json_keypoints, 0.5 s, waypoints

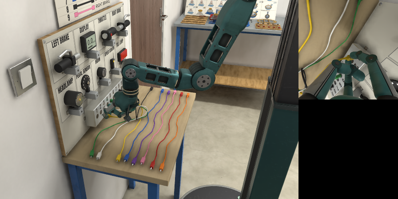R 536 136 909, 66 -2 -75, 75 -2 66, 21, tips 0 29 106, 12 7 151, -12 7 151. Base. Camera 116 970 1511, 25 -83 -50, -96 -29 0
{"arm": {"points": [456.2, 138.0, 998.5, 520.5, 136.3, 895.1, 551.4, 135.6, 922.6], "thumb": [0.0, 29.2, 105.7], "index": [12.0, 6.9, 151.0], "middle": [-12.1, 7.0, 151.4]}, "base": [0.0, 0.0, 0.000]}

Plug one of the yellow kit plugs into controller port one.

{"arm": {"points": [473.1, 136.4, 988.4, 543.0, 135.0, 889.9, 563.0, 134.5, 907.8], "thumb": [0.0, 29.2, 106.7], "index": [-0.7, -0.9, 143.3], "middle": [0.8, -0.9, 143.5]}, "base": [0.0, 0.0, 0.001]}
